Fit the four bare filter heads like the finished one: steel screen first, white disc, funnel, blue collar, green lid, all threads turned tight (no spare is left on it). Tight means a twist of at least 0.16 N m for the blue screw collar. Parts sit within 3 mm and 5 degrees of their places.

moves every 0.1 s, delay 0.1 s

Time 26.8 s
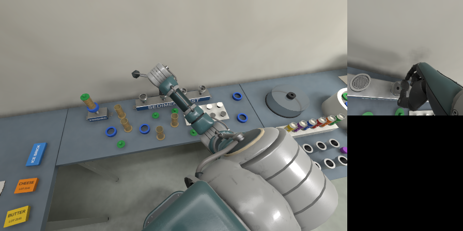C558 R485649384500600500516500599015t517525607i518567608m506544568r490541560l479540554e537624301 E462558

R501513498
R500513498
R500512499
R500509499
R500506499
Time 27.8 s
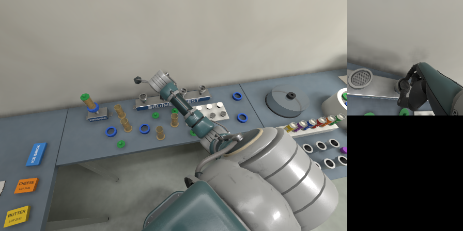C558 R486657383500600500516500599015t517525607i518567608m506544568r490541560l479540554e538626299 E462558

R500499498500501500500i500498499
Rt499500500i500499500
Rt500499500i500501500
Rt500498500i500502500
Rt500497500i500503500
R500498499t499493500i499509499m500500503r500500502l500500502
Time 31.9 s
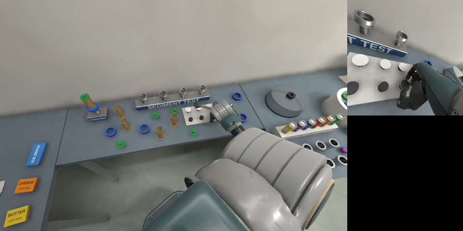C558 R551673358500600500533500594018t517523606i517568607m506543574r490540566l479539559e579620258 E462558

Rt501503500i501495500
Rt501500500i500499500
Rt500502499i500498499m500500499r500501499l500500499
R500499499t500503498i501497498m500500497r500500497l500500497
R500494499t500503499
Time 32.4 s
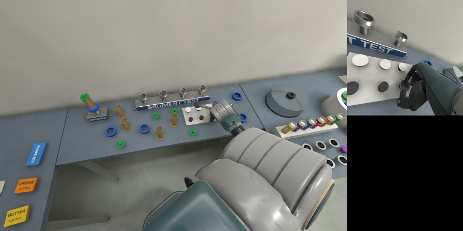C558 R552672358500600500533500594016t517524606i517566608m506543573r491540565l479539558e579620258 E462558

R498488500t500504499i501495499m500500497r500500497l501500497
R492477505t499502499i500496499m500500497r500500497
R485468511500498500500t499501499i500497499m500500497l500501498
R475465519500497500500r499501499
R466469525500495500500t500502500i500498500
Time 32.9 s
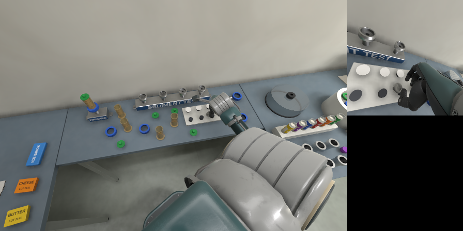C558 R546660362500600500531500595012t516526606i518563607m506543568r490540561l479540554e579620266 E462558

R460473529500494500500
R459477531500494500500t501504501i500497501m500500506r500500506l500499505e482499548
R457481532500495500500t501504501i500496501e478498548
R457484532500495500500t501504500i501496500r500500504
R465489525500495500500t501504500i501495500
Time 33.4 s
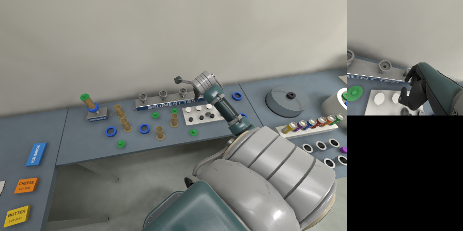C558 R525649379500600500522500598005t517531607i518559608m506543574r490540566l478539559e568620290 E462558

R482494512t500504500i500495500
Ri500495500
R501499498t500503500i501495500
Rt500503500
R499500499t500504500i500498500
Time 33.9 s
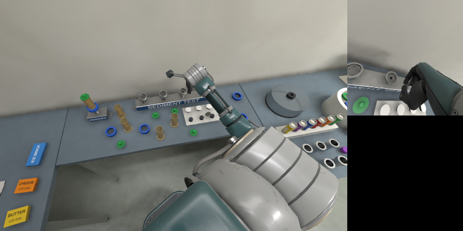C558 R520648382500600500519500598000t518536607i520552608m506543574r490540566l478539559e565619294 E462558

R501499498t500499500i499508500
R508495495t500492501i498513500
R517494491500501500500t499487500i498517500
R529500485500503500500t499484501i498517500
R538507481500504500500t498486501i498515500
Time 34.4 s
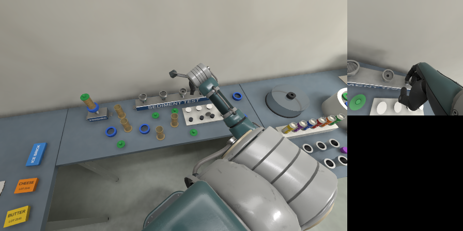C558 R527647379500600500521500598017t517525607i517570608m506543574r490540566l478539559e570619289 E462558

R542513479500504500500t498490500
R542517479500504500500
R541520479500504499500t500498500
R540521480500504499500
R540522480501504500500e515495467
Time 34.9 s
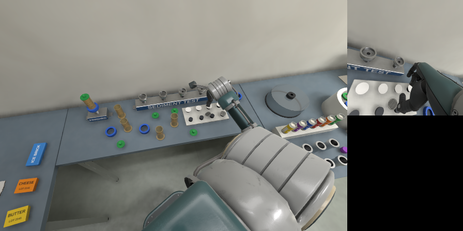C558 R549656369500600500528500596031t516515608i516579608m506543574r490540566l478539559e580618271 E462558

R539523481501504500500e513494469
R535523483500504500500e509495474
R528521486500503499500
R519518490
R511513493
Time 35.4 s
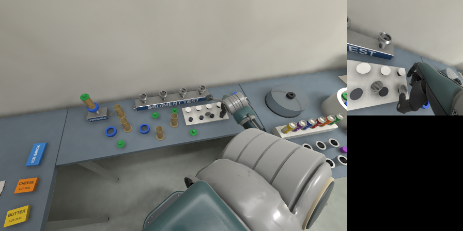C558 R565667361500600500533500594031t516515608i516579608m506543574r490540566l478539559e583616258 E462558

R505507497
hold
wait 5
R499499500
hold
hold
